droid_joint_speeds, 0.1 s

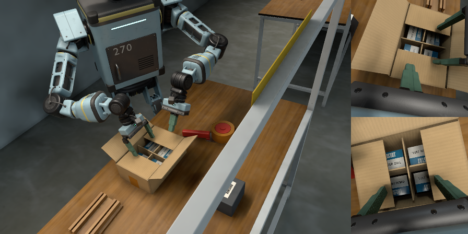R joints 56 35 -55 102 -133 80 22, 506 -154 110, 33 19 -92, 50 -86 0, 110. L joints 79 20 -81 88 -114 58 7, 526 -24 152, 28 -47 -84, -86 -50 -1, 0. Torso joints 506. Base. Camera 1357 -338 967, -71 29 -65, 45 89 -10

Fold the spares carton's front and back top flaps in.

[0.00, 0.00, 0.00, 0.01, 0.00, 0.00, 0.00, 0.00, 0.19, -0.05, 0.18, -0.67, 0.51, 0.07, -0.75, 1.00, 0.000, 0.000, 0.000, 0.00]
